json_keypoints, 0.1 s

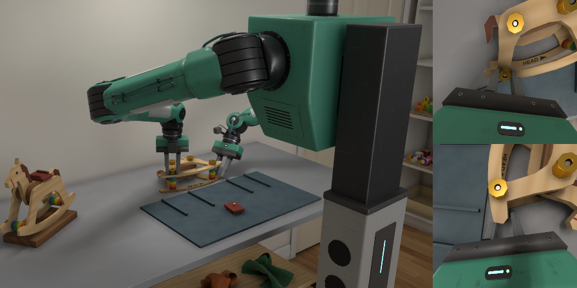R 586 -135 17, -14 53 -83, 97 26 1, 27. L 590 76 79, 0 0 -100, -56 -83 0, 25. Base. Camera -683 951 673, 73 -61 -31, -64 -77 2
{"right": {"points": [601.9, -199.5, 117.4, 562.9, -141.5, 17.1, 608.2, -129.5, 17.4]}, "left": {"points": [590.2, 75.7, 199.1, 577.4, 57.5, 79.1, 602.6, 95.0, 79.2]}, "base": [0.0, 0.0, 0.000]}

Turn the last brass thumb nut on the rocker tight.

{"right": {"points": [601.8, -199.5, 117.4, 562.8, -141.5, 17.1, 608.1, -129.5, 17.3]}, "left": {"points": [590.6, 75.4, 199.8, 580.1, 50.3, 79.7, 600.2, 101.6, 79.9]}, "base": [0.1, 0.1, 0.000]}
